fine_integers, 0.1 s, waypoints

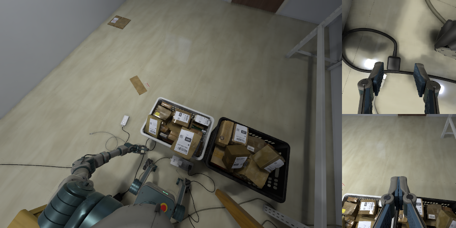R 590 -278 1050, 87 15 -46, 16 -99 -1, 0. L 325 284 92, 13 -36 -92, -94 -33 -1, 48. Base. Head 26 69. Camera 376 24 1240, 32 16 -93, 44 -90 0
59004,-27764,105038,-26023,-2050,-15724,0,32480,28401,9214,23466,-16723,4782,4770,0,0,0,4505,11995

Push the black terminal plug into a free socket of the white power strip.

58996,-27719,105017,-26074,-2078,-15675,16,33380,28837,6214,23508,-16737,4694,4769,60,23,1,4565,11993
